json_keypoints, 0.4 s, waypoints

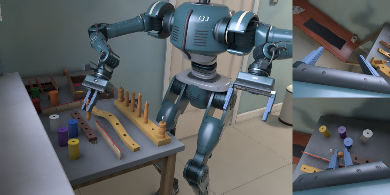R 605 -127 110, 64 6 -76, 10 -100 0, 15. L 404 391 205, 63 6 -78, 9 -100 -1, 110. Base. Camera 1214 630 586, -72 -56 -41, -63 77 5
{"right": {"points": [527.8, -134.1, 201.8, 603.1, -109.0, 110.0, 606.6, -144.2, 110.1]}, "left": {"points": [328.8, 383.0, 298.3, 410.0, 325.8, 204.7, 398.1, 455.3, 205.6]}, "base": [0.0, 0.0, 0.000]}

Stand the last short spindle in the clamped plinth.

{"right": {"points": [479.4, -73.5, 232.0, 555.7, -57.7, 140.2, 557.3, -77.6, 140.3]}, "left": {"points": [328.6, 383.1, 298.3, 409.9, 325.9, 204.7, 398.0, 455.3, 205.6]}, "base": [-0.2, 0.0, 0.000]}
